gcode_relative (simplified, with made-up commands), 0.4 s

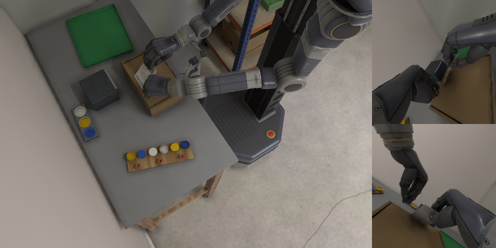R 435 -170 952, 71 -2 -71, 71 0 71, 0, tips 15 41 123, 20 52 125, 4 53 124, -12 52 120, -28 51 110. L 471 -90 933, 14 -29 -95, -65 69 -31, 0, tips 15 -41 124, 21 -51 125, 4 -49 125, -12 -51 122, -27 -53 110. Base. Camera 657 458 2026, -18 -31 -93, -85 53 -1

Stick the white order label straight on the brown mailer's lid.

T1 G91 G1 X-19.5 Y-1.0 Z-26.1
T2 G91 G1 X-7.3 Y-54.0 Z-15.3
